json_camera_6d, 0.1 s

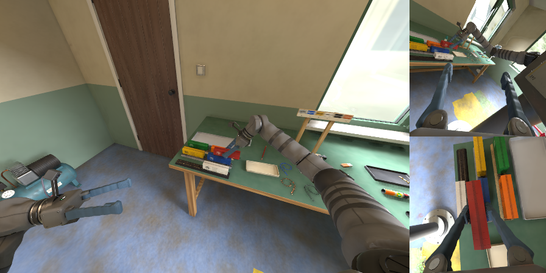R 125 92 792, -50 61 62, 30 -54 78, 34. L -248 172 415, 94 -13 31, 33 14 -93, 124. Camera 645, 0 -83 -56
{"right": {"position": [0.125, 0.092, 0.792], "rotation": [-0.810, -0.579, -0.089, 0.303, -0.544, 0.783], "gripper": 0.034}, "left": {"position": [-0.248, 0.172, 0.415], "rotation": [-0.075, -0.981, -0.177, 0.326, 0.144, -0.934], "gripper": 0.124}}

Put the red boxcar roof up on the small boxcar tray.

{"right": {"position": [0.192, 0.096, 0.786], "rotation": [-0.814, -0.571, -0.102, 0.286, -0.547, 0.787], "gripper": 0.028}, "left": {"position": [-0.247, 0.172, 0.415], "rotation": [-0.074, -0.981, -0.177, 0.325, 0.144, -0.934], "gripper": 0.124}}
